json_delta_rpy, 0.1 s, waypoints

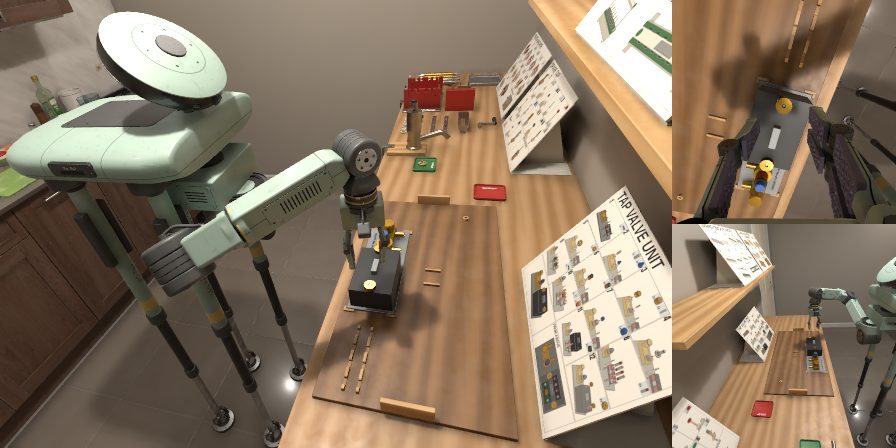R 563 -115 181, 0 0 -100, -97 -26 0, 53. Base. Camera 723 -694 727, -28 75 -60, 96 26 -12

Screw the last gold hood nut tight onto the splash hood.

{"arm": {"position": {"x": -0.1, "y": 1.0, "z": 33.0}, "rotation": {"roll": -0.2, "pitch": 0.3, "yaw": 0.6}, "grip": 0.50}, "base": {"forward": 0.4, "left": -0.5, "turn_left": 0.0}}
